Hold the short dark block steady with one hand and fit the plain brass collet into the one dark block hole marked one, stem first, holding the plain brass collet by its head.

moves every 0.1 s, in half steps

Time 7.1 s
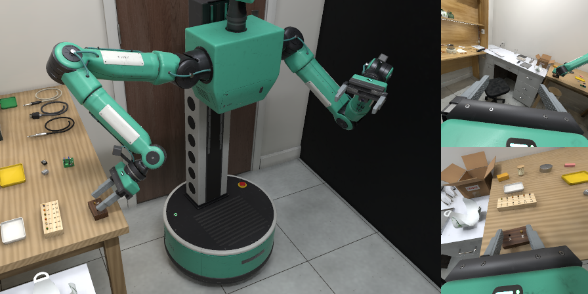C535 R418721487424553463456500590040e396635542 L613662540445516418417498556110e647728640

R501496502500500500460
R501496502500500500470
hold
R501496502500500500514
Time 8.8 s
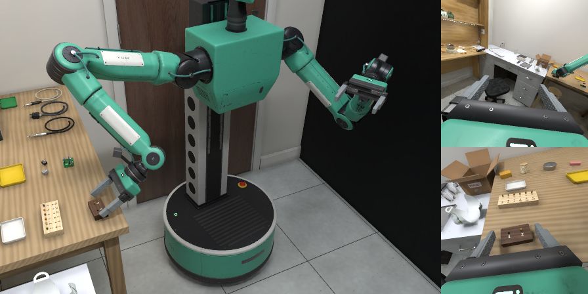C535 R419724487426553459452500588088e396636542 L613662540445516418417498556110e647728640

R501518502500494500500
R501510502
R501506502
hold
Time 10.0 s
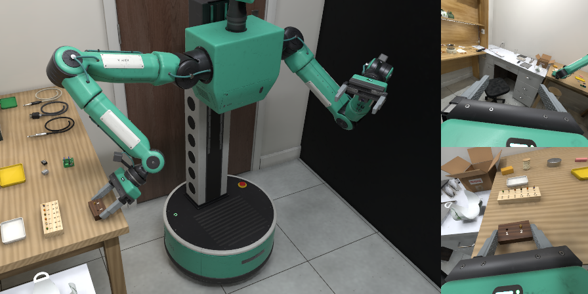C535 R419727487427553457449500586070e396638541 L613662540445516418417498555110e647728640

R499492503
R501486502
R503478503
R503474503
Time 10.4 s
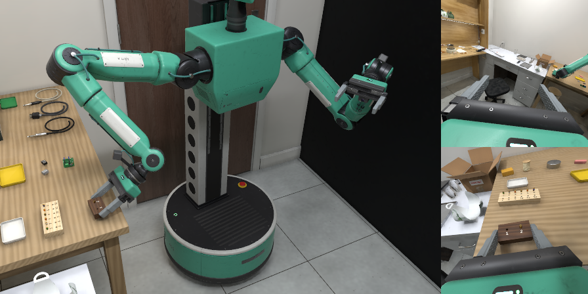C535 R419725487427553457449499586070e396635542 L613662540445516418417498556110e647728640

R504476500
R504480500
R503488501
hold
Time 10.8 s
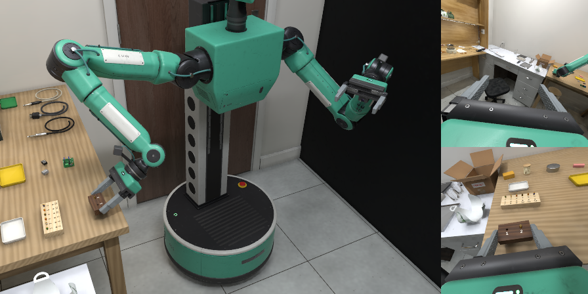C535 R420721486427553457449500586070e396633543 L613662540445516418417498556110e647728640

hold
R513494495500494500500
R529488486500484500500
R548482475498474501500
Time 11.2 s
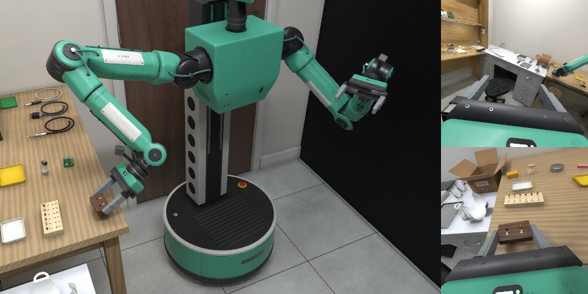C535 R421721485428553455447499584070e396634543 L613662540445516418417498556110e647728640

R565478468497466499500
R575476466499462498500
R575478468500462500500 L499498503500500500492
R577478472500462500500 L490500498503500497500
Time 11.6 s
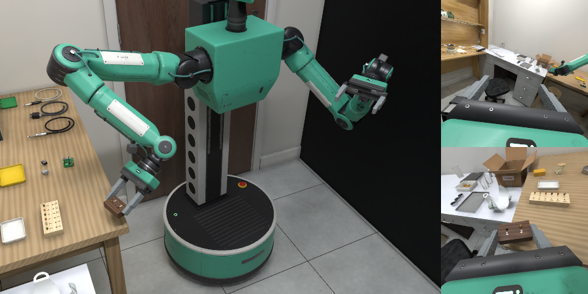C535 R438716477444553436425500566070e396637541 L613662540445516418417498555109e647728639

R578478474500462500500e502514490 L478502490506502493485
R579478475500462500500 L461504480511504489500
R580480479500462500500 L452508473516504487492
R582480483499460498500 L445508469519504483500
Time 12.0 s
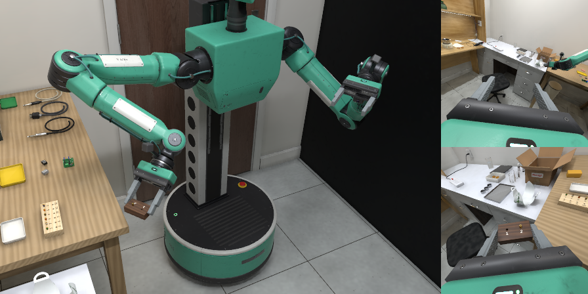C535 R455712471464553423409499542070e396641540 L606664535445526421418500557086e648723633

R581482487499460498500 L446508471519504483491
R583482491500460500500 L444508471517506484500
R584482493498462501500 L446510471518506486492
R584482497499462498500e500540489 L448510470517504484500e483464440
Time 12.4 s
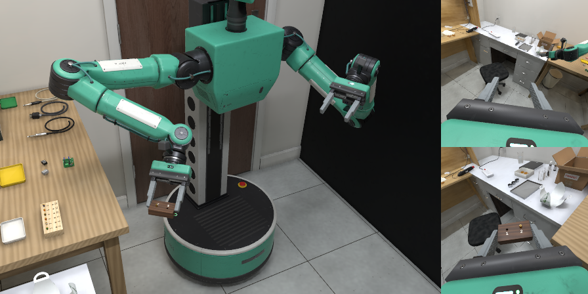C535 R471709469484553417402499518070e396647538 L595666529446541427420501560069e648714621

R586484503499460498500e500542489 L446512471517504484491e481460439
R586486507500460500500e499558492 L445512473517504484500e480458443
R585488512500460500500 L447512472517506484492
R583488517499460498500 L447512472517506484500
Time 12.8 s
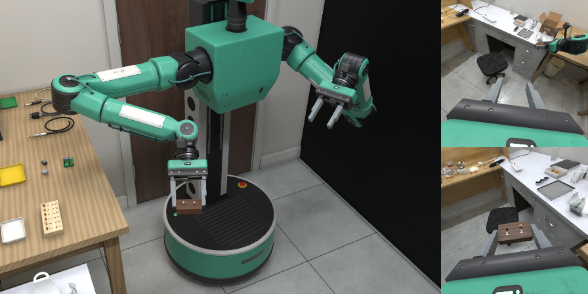C535 R491706470512553416401499485070e396660536 L582669521449559437423502564052e644705608

R581490522499462498500 L449514472517504484492
R583488528500460500500 L449514472517504484500
R582490530500460500500 L450514474517504484491
R580492535500460500500 L450516475517504484500
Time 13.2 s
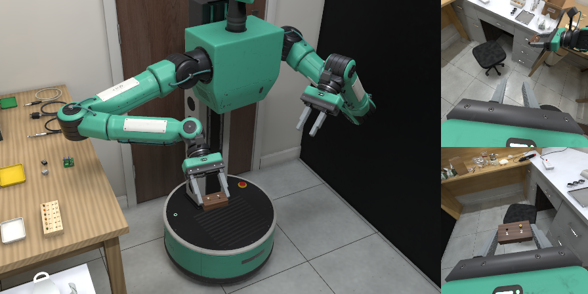C535 R509704474536553423410499457070e398682535 L570673514455572448426502567035e637695597

R579494543502460499500 L450520474517504484492
R577496548501460497500 L449520472518504486500e447466451
R574496551499460498500 L450522474517506484492
R569498555500460500500 L452524475517506484500
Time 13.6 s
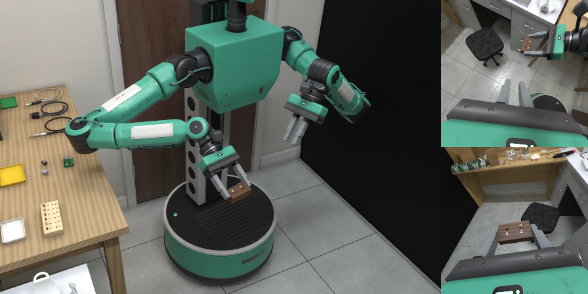C535 R526703484557553437426499433070e404691532 L559678507463584460429501570019e627687587

R564498558502462499500 L456526478517504484500
R556500555502464499500 L461524480516504487500
R544500548500470500500 L467522484512504488500e461468475
R531500537500478500500 L476518490508502492500e479472485
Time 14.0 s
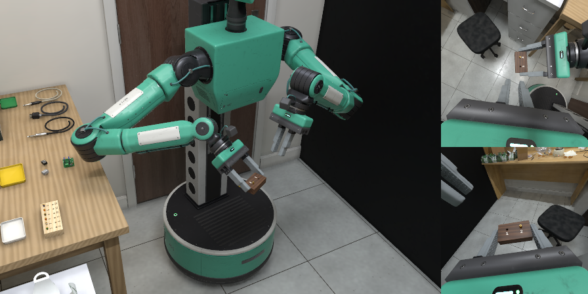C535 R537703494570553452444500417070e409696529 L551683502470591471431500572019e617680580

R521500528500486500500 L487510495504500494500e490474491
R511498517500492500500 L493506499503500497500e493482494
R504498509 Le494494496
hold
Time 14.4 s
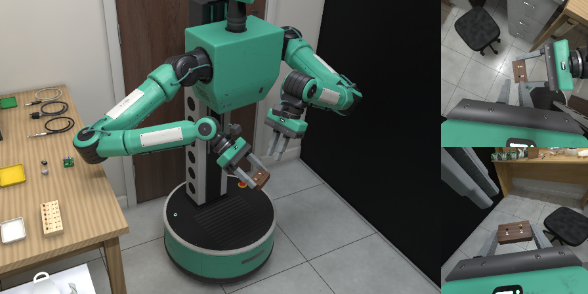C535 R540704498574553459452500412070e410697529 L548686500473593475431500573019e616676579

hold
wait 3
L502496506
hold
R502498504
